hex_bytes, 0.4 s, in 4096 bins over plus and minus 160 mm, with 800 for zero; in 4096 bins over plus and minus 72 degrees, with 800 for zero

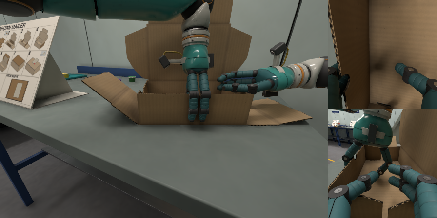R 161 75 350, -99 15 3, 2 -9 100, 16, tips 0 -15 144, 12 18 146, -12 18 146. L 73 129 309, 1 98 -19, 1 19 98, 52, tips 0 31 143, 12 -39 147, -12 -39 147. Base. Head 4 22. Camera 152, 0 37 93, 100 0 0

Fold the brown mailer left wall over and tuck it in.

800800800800800800D0A8008008008008008008008118037F07705E76D87F780B58580087F800800767801800758804800800800800800
